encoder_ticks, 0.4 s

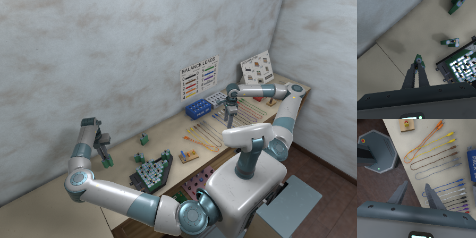R joints 117 73 -108 126 -79 92 -8, 451 -395 188, 0 0 -100, 87 -50 0, 60. L joints 101 42 -99 72 -82 91 2, 721 366 180, 1 0 -100, -45 -89 -1, 11. Torso joints 654. Base. Camera -139 413 1093, 61 -43 -66, -60 -80 -5
3378,2877,821,3481,1145,3093,1958,60,3196,2525,927,2862,1110,3083,2076,11,654,0,0,2048

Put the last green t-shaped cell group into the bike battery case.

3379,2877,821,3480,1146,3094,1958,60,3218,2502,933,3083,1136,3071,2145,0,653,0,0,2048
